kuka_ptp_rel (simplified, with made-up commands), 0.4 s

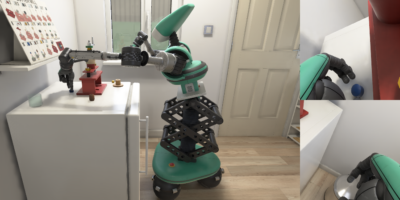R joints 85 49 -40 133 70 -100 60, 459 -104 961, -2 15 -99, 98 20 1, 17, tips 15 24 124, 15 70 125, 7 43 74, -10 41 66, -21 39 60. L joints -54 132 64 53 137 -66 -57, 683 346 880, 0 0 -100, -61 79 0, 35, tips 15 -22 124, 23 -73 125, 6 -72 125, -10 -40 66, -21 -39 59. Torso joints 119. Base. Camera 56 1368 1219, 15 -93 -35, -99 -16 2

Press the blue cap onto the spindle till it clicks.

R: GRIP(16.9)
L: PTP_REL {A1 -1.39, A2 -0.33, A3 0.25, A4 0.36, A5 0.43, A6 1.22, A7 -1.36}
L: GRIP(29.4)
L: SET_thumb({thumb_x 0.0, thumb_y 0.1, thumb_z 0.3})
L: SET_index({index_x -0.1, index_y 0.3, index_z 0.0})
L: SET_middle({middle_x 0.0, middle_y 0.6, middle_z 0.3})
L: SET_ring({ring_x 0.0, ring_y -0.3, ring_z 0.5})
L: SET_little({little_x 0.4, little_y -0.1, little_z 0.4})
